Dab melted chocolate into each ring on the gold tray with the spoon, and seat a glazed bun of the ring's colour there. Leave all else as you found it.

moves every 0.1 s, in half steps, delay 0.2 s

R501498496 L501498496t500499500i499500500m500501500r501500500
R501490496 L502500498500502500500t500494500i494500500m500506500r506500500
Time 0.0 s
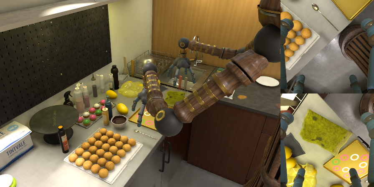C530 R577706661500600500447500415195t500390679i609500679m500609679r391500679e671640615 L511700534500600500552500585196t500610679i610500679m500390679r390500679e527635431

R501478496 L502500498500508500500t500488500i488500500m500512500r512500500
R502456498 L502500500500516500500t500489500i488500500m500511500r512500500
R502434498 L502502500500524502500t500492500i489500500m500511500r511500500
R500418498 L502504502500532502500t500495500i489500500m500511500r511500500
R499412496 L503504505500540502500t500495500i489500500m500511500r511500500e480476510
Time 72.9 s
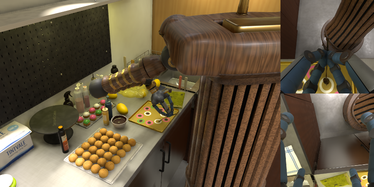C530 R674698600500600500400500491195t500390679i609500679m500609679r391500679e757637537 L548728576555577467510454412000t500508679i508501679m499490679r490498679e443648523

L469468461513500519500
L454512436521500537500
L440536423526498544500
L430544423526498544500
L425548428526498544500
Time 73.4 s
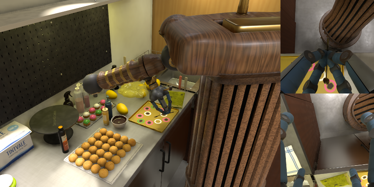C530 R674698600500600500400500491195t500390679i609500679m500609679r391500679e757637537 L539723567539589477518468407000t500508679i508501679m499490679r490498679e435636513

L426552434524500544500
L434558444521500537500
L442568456518498532500
L463566470512500521500
L484556487
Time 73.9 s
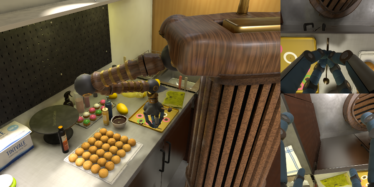C530 R674698600500600500400500491195t500390679i609500679m500609679r391500679e757637538 L518738550503600499526498403000t500508679i508501679m499491679r490498679e433635498

L495540497
L500524500
L500512498
hold
hold
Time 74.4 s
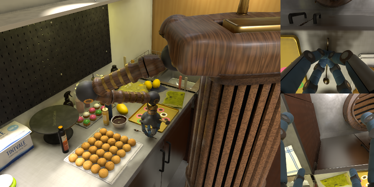C530 R674698600500600500400500491195t500390679i609500679m500609679r391500679e757637538 L515750548497600502526503403000t500508679i508501679m499491679r490498679e435640496

hold
L500488500
L502472500
L509450504498500498500
L522434513493500493500
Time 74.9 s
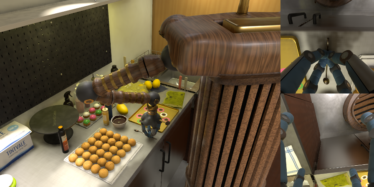C530 R674698600500600500400500491195t500390679i609500679m500609679r391500679e757637538 L515748548496600503526503403000t500508679i508501679m499491679r490498679e434638496

L544434533486500479500e506518499
L565440552478500465500e527560489
L573444564474502456500e527556526
L576446570473502454500e524540562
L574450576473502454500
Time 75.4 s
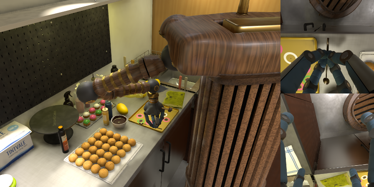C530 R674698600500600500400500491195t500390679i609500679m500609679r391500679e757637538 L527731556516598490524486404000t500508679i508501679m499491679r490498679e437644499

L569456575475502454500
L553476562479500461500
L538498544486500471500
L522514523493500484500
L509522506
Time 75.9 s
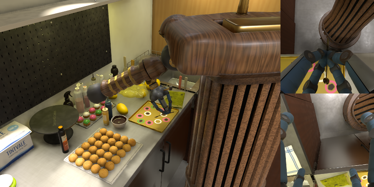C530 R674698601500600500400500491195t500390679i609500679m500609679r391500679e757637538 L545721575551580468511457410000t500508679i508501679m499491679r490498679e446655516

L502516498
L500506498
hold
hold
L500510498
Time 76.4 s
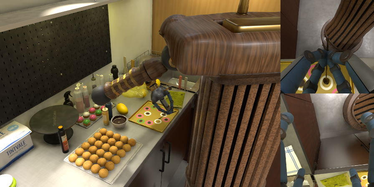C530 R674698600500600500400500491195t500390679i609500679m500609679r391500679e757637537 L547724576554577467509455411000t500508679i508501679m499491679r490498679e447657517

L500520498
L501524496
L501522496
L501514496
L500502498500500500500
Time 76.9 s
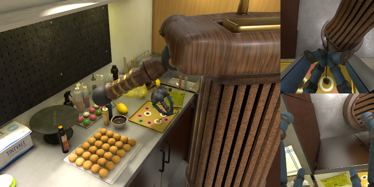C530 R674698600500600500400500491195t500390679i609500679m500609679r391500679e757637537 L548729576555577467510455411000t500508679i508501679m499491679r490498679e449659516

L498488500
L498478500
L498474498
L498474498
L498484500
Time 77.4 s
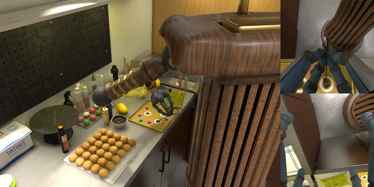C530 R674698600500600500400500491195t500390679i609500679m500609679r391500679e757637537 L548727577554577467510455411000t500508679i508501679m499491679r490498679e448658517

hold
hold
L498488498
L495476493
L489474484505500507500
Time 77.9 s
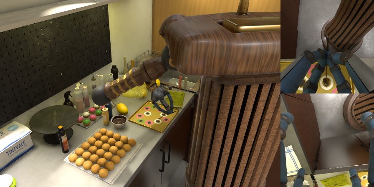C530 R674698600500600500400500491195t500390679i609500679m500609679r391500679e757637537 L547724577555577467510455411000t500508679i508501679m499491679r490498679e447657517

L480478469509498516500
L461500449515498527500
L444526434521498537500
L435540428524498542500
L431546427526498542500
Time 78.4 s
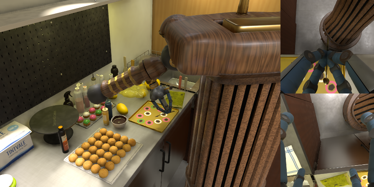C530 R674698600500600500400500491195t500390679i609500679m500609679r391500679e757637537 L540722569541587475517465408000t500508679i508501679m499491679r490498679e440649507

L426550430526498544500
L425554436524498544500
L439560451520500535500
L454566466513500525500
L475560483505500513500
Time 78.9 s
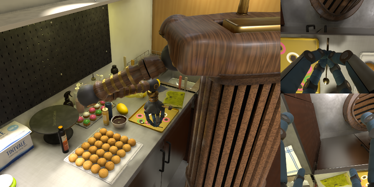C530 R674698600500600500400500491195t500390679i609500679m500609679r391500679e757637538 L520736551504600498527497404000t500508679i508501679m499491679r490498679e436642489

L491546492501500504500
L498530498
L500518498
L500508498
L500502498
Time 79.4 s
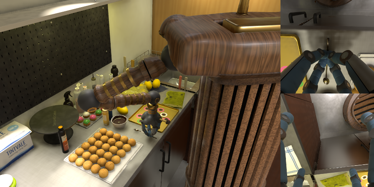C530 R674698600500600500400500491195t500390679i609500679m500609679r391500679e757637538 L515749548496600502527504404000t500508679i508501679m499491679r490498679e438646487

hold
hold
Lt500483489i474499482m501527481r527502481
L500498498t500497495i490499490m501511490r512502490
Lt500523501i520499499m501481499r481502500
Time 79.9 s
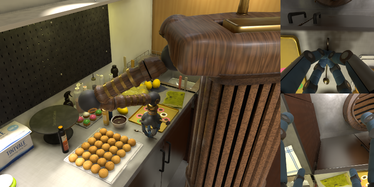C530 R674698600500600500400500491195t500390679i609500679m500609679r391500679e757637538 L515750548496600502527503404000t500508679i508501679m499491679r490498679e438646487

Lt500542503i537499501m501464501r458502503
L498496498t500538502i540499503m501461502r459501502
L498494498t500522499i529500502m500471501
L500486498t500508498i514500500
L500472500m500494500
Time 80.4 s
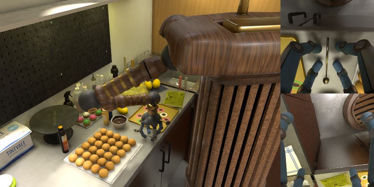C530 R674698600500600500400500491195t500390679i609500679m500609679r391500679e757637538 L515749548496600502527503404071t500547680i543500679m500457679r454500680e438646487

L500446502
L496424509
L488418540500498500500e483466531
L479426575500496500500e485470554
L469444602500494500500
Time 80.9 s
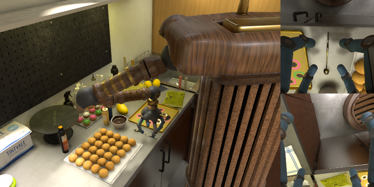C530 R674698600500600500400500491195t500390679i609500679m500609679r391500679e757637538 L514736550496600503527504404085t500552679i552500679m500448679r448500679e435640490

L466460618498494500500
L465466622500494498500
L464466619502494498500e502484572
L458468616502494500500e503480574
L454472615500494500500e506482571
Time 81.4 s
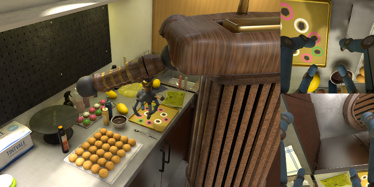C530 R674698601500600500400500491195t500390679i609500679m500609679r391500679e757637538 L505722580497600501533502405085t500552679i552500679m500448679r447500679e434635509

L443478611500494498500e508482561
L434484607502494498500e506482550
L421494600502494500500e507486544
L412502592502494500500e508488540
L402508580502494500500e508492532
